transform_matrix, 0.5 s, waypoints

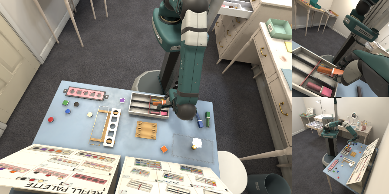R 194 455 898, 15 -12 -98, -45 -89 4, 17, tips 15 30 124, 22 60 125, 4 64 125. Base. Camera 440 758 1599, -19 -44 -88, -97 24 9
matrix: 0.882 -0.448 0.147 0.194 -0.433 -0.893 -0.122 0.455 0.186 0.044 -0.982 0.898; gripper: 0.017; thumb: 0.015 0.030 0.124; index: 0.022 0.060 0.125; middle: 0.004 0.064 0.125
base: 0.000 0.000 0.000

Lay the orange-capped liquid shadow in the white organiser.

matrix: 0.859 -0.484 0.169 0.196 -0.457 -0.872 -0.175 0.453 0.232 0.073 -0.970 0.894; gripper: 0.001; thumb: 0.016 0.038 0.122; index: 0.021 0.055 0.123; middle: 0.004 0.062 0.124
